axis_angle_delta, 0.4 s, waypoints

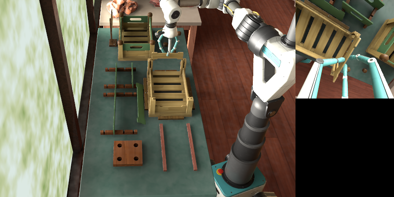R 264 -542 162, -3 -9 -100, -34 -94 9, 17, tips 0 -5 197, 16 10 200, -16 11 199. Base. Camera 949 829 1328, -27 -65 -71, -93 36 2

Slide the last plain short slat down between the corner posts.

position: 0.1 0.0 -0.9; rotation: 0.20 -0.98 -0.02 0.1; gripper: 1.5; thumb: 0.0 0.2 -0.1; index: 0.0 -0.1 0.0; middle: 0.0 -0.1 0.0
base: 0.0 0.0 0.0
